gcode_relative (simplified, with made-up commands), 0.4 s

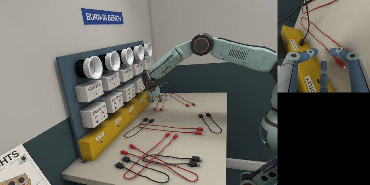R 648 -182 873, 12 -68 -72, -11 71 -69, 35, tips 0 -25 146, 22 13 146, -22 13 146. Base. Camera 194 1047 1298, 41 -87 -27, -91 -39 -13

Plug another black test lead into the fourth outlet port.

G91 G1 X0.0 Y0.8 Z-3.4 A0.1 B0.1 C-0.3 S35.0
